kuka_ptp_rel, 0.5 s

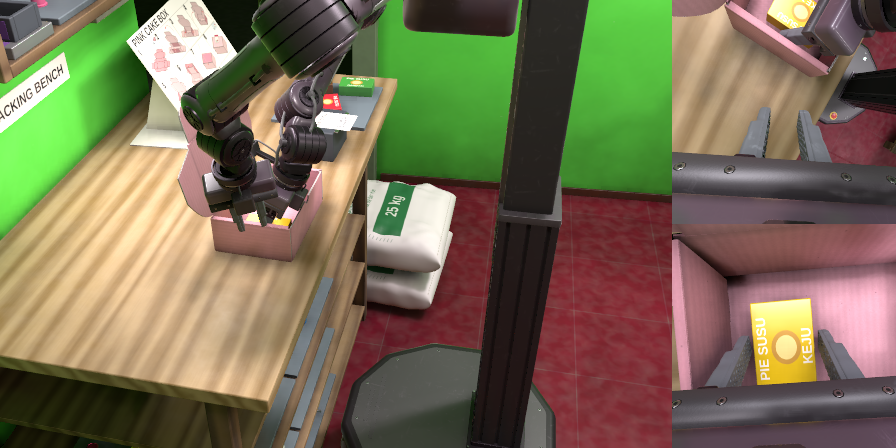R joints 39 -3 -95 65 -34 -62 127, 385 119 858, 41 -1 -91, -2 -100 0, 67. L joints 81 73 -122 109 -42 2 56, 355 272 977, 0 -34 -94, -91 -40 15, 27. Torso joints 945. Base. Camera -37 1271 1710, 19 -80 -57, -97 -22 -2

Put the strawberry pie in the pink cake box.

R: PTP_REL {A1 -4.04, A2 5.87, A3 15.89, A4 16.78, A5 -18.03, A6 -13.76, A7 5.30}
R: GRIP(76.4)
L: PTP_REL {A1 -0.06, A2 -0.04, A3 -0.02, A4 0.00, A5 0.07, A6 -0.06, A7 0.01}
